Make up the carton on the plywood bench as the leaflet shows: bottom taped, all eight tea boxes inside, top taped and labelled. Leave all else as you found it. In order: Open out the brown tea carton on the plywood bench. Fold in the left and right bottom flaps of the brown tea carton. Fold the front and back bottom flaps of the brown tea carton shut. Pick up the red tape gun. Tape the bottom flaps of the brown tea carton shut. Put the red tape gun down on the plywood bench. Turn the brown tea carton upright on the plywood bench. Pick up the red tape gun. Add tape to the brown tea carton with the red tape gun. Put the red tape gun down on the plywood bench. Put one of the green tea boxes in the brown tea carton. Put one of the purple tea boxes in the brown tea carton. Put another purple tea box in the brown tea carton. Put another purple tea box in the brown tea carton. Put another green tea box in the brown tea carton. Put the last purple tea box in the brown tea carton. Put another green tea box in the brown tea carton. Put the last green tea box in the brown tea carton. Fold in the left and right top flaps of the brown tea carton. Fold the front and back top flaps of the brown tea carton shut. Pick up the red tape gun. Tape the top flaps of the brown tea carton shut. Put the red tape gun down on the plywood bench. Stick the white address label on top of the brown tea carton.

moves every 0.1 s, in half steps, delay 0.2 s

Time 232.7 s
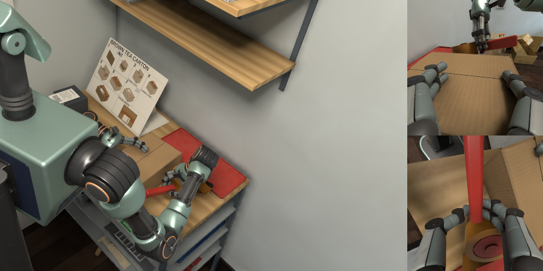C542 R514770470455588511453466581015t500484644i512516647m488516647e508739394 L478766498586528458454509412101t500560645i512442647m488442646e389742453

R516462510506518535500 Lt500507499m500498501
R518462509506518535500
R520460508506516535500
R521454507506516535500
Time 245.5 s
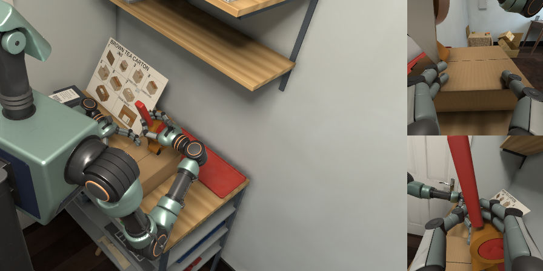C542 R486719503424504565561470573015t500483645i512514646m488517646e500741396 L467766508576528442437510423099t500559645i512442647m488442647e387737471

R436500418 Lt500501500
R441500422497498504500 Lt500502500
R442498424496498504500 Lt500503500
R443498426
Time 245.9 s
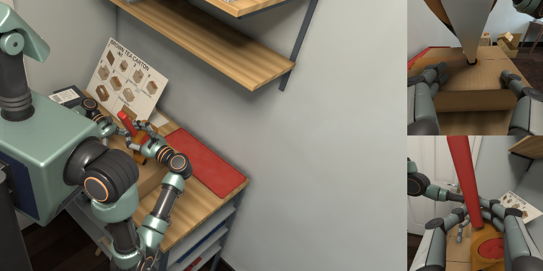C542 R473719485424504565561469573015t500483645i512514646m488517646e493743379 L467766508576528441437508423099t500557645i512442647m488441646e387737472

R445496427496498504500 L498514496
R449496429496496504500 Lt500503500m500501500
R453502432498492501500
R460526446515494490500t500531483i500478490m500469483
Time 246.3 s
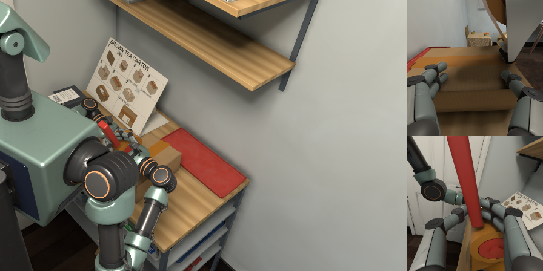C542 R461718469424504565561473574015t500483645i512514646m488517646e484741361 L467766508576528441437508423099t500558646i512442647m488441647e388737473

R470550463533500477500 Lm500501500
R478548473539502471500
R479534475538502470500
R481524476538502470500
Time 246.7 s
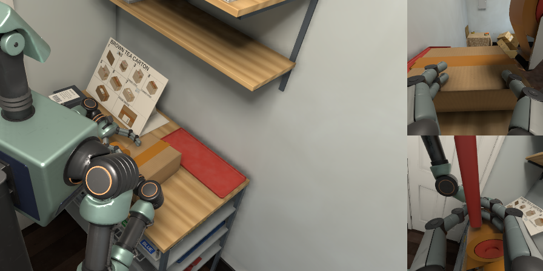C542 R453726459423503564557457570015t500483645i512515646m488516646e472735349 L468766508576528441437508423100t500559646i512442647m488442646e388737473

R481524476538500470500
R483520479533500472500
R484518481529500474500i500477489m500472485 Lt500503499
R487518482529500477500
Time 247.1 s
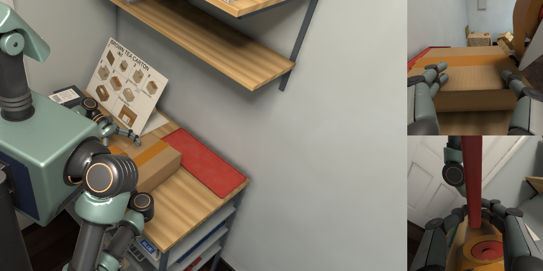C542 R450731454424502565547432556015t500482645i512515646m488515645e463731343 L467766508576528441437508423100t500559646i512442647m488442646e388737473

R487518482529500477500
R487516482530500476500 Lt500504500m500501501
R487516482530498476500i500475488m500474486
R489514487535498471500 L498514496504500500500
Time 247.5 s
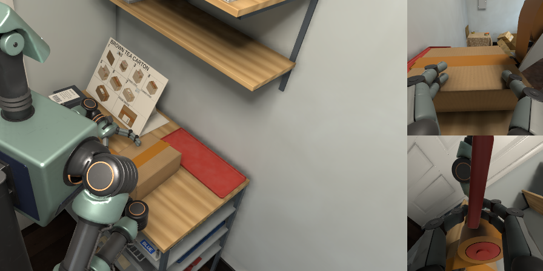C542 R446736450425502566534416541015t500482645i512516647m488513645e457727340 L467766508576528441437508423100t500559645i512442647m488442646e388737473

R495512494538500468500i500474487m500476487
R499508498527500478500
R501510502514500488500t500533482i500471487m500477488
R503522505
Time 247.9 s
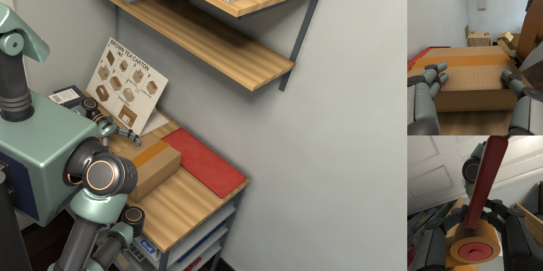C542 R444740446424501566516403520017t500481645i512519647m488511645e454725338 L467766508576528441437509423100t500558646i512442647m488442647e388737473

R505532506 Lt500505499
R505522506
Lm500502500
R503498505i500469486m500478489
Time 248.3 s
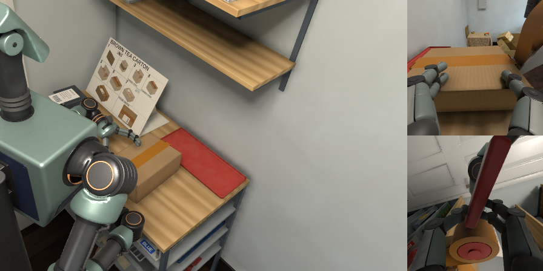C542 R443746446424501565514403518017t500481645i512519647m488511645e454725339 L467766508576528441437509423100t500558646i512442647m488442647e388737473

hold
R504496507505502497500
R508488512500502500500 Lt500505499
R513482516494500505500 Lm500501499
R514478520491500509500
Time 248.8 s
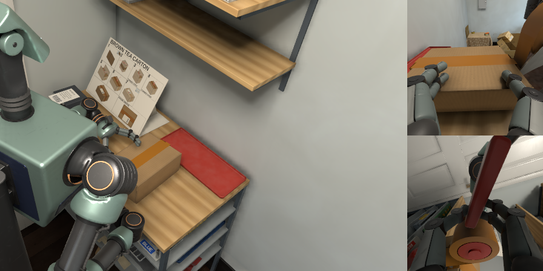C542 R444746446425501566515403519017t500481645i512519647m488512645e454725339 L467766508576528441437509423100t500559645i512442647m488442647e388737473

R515476521489502510500
R522472529484502513500
R528468538480500514500 Lt500505500
R531468540482500513500 Lm500500501
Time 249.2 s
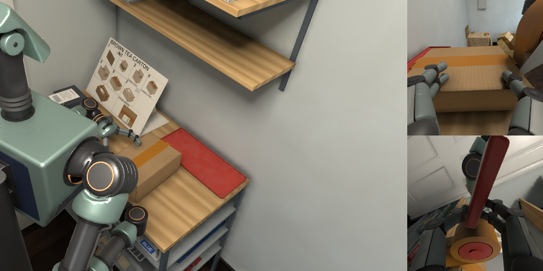C542 R446742450425502566524408530017t500482645i512519647m488512645e457727340 L468766508576528441437508423100t500559645i512442647m488443646e388737473

R528472538487502511500
R519482524494502505500
R508496507i500469485m500479490
R499506476502502499500
